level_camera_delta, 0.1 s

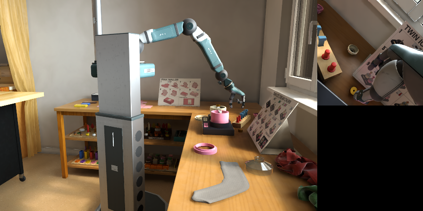R 507 310 1573, 2 100 8, 100 -2 -6, 39, tips 15 7 125, 15 78 126, 7 44 74. Base. Camera 1224, 0 19 98, 100 1 0

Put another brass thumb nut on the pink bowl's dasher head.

R514547478494495501490t500507500i500496500m500500499 B500500500
